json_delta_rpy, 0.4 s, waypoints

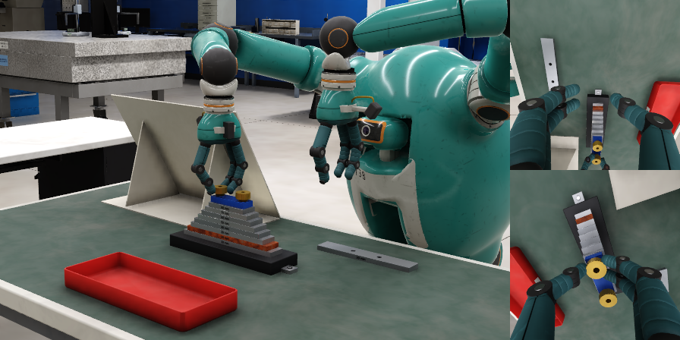R 540 -59 136, -1 0 -100, -99 11 1, 18, tips 0 -18 145, 12 17 145, -12 18 146. L 475 192 200, 1 -1 -100, 98 18 1, 42, tips 0 30 146, 12 -29 147, -12 -29 147. Base. Camera 1453 1155 499, -62 -75 -21, -77 64 1

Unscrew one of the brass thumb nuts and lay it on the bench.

{"right": {"position": {"x": -1.5, "y": 1.3, "z": 2.0}, "rotation": {"roll": 0.2, "pitch": -0.2, "yaw": 54.6}, "grip": 0.03, "thumb": {"thumb_x": 0.0, "thumb_y": 15.0, "thumb_z": -6.0}, "index": {"index_x": 0.0, "index_y": -8.8, "index_z": -2.8}, "middle": {"middle_x": 0.0, "middle_y": -13.0, "middle_z": -4.0}}, "left": {"position": {"x": -0.3, "y": -0.9, "z": -0.7}, "rotation": {"roll": -0.1, "pitch": 0.2, "yaw": -0.5}, "thumb": {"thumb_x": 0.0, "thumb_y": -0.4, "thumb_z": 0.1}, "index": {"index_x": 0.0, "index_y": 0.9, "index_z": -0.7}, "middle": {"middle_x": 0.0, "middle_y": 0.9, "middle_z": -0.7}}, "base": {"forward": 0.4, "left": 0.2, "turn_left": 0.0}}
